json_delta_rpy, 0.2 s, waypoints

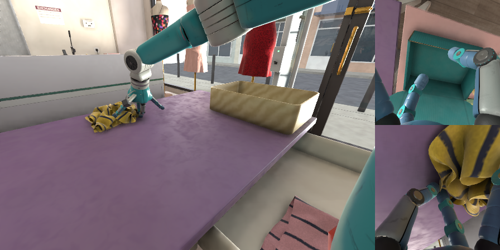R 694 -355 817, 36 -9 -93, 90 -24 37, 0, tips 0 -6 126, 93 0 111, 0 7 128, -93 0 112. L 272 268 1111, 1 1 -100, -86 51 0, 40, tips 0 27 123, 95 0 109, 0 -27 123, -96 0 108. Base. Head -45 25. Camera 142 -65 1046, 64 -64 -42, -71 -71 0

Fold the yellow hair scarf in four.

{"right": {"position": {"x": 0.7, "y": -0.1, "z": 0.2}, "thumb": {"thumb_x": 0.0, "thumb_y": 28.4, "thumb_z": -22.4}, "index": {"index_x": -4.1, "index_y": 0.0, "index_z": 3.1}, "middle": {"middle_x": 0.0, "middle_y": -45.1, "middle_z": -36.4}, "ring": {"ring_x": 4.2, "ring_y": 0.0, "ring_z": 3.2}}, "left": {"position": {"x": 0.7, "y": 0.4, "z": -0.4}, "thumb": {"thumb_x": 0.0, "thumb_y": -0.4, "thumb_z": 0.0}, "index": {"index_x": -0.3, "index_y": 0.0, "index_z": 0.3}, "middle": {"middle_x": 0.0, "middle_y": -0.1, "middle_z": 0.0}, "ring": {"ring_x": -0.3, "ring_y": 0.0, "ring_z": -0.2}}, "head": {"pan": 0.1, "tilt": 0.0}}
